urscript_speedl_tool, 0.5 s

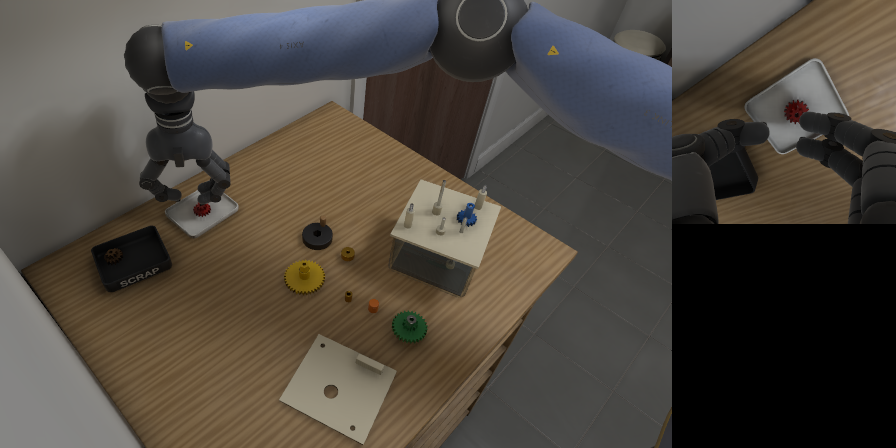R -264 702 693, -4 100 -1, 98 4 18, 29, tips 0 -27 159, 15 25 160, -15 25 160. Base. Camera 754, 2 74 67, 100 -3 0

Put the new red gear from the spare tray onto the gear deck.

speedl(in_tool([0.011, 0.018, 0.033, -0.04, 0.01, -0.02]), a=5)
rq_move(207)
set_thumb([0.000, 0.000, 0.000])
set_index([0.000, 0.000, 0.000])
set_middle([0.000, 0.000, 0.000])
set_base([0.000, 0.000, 0.000])
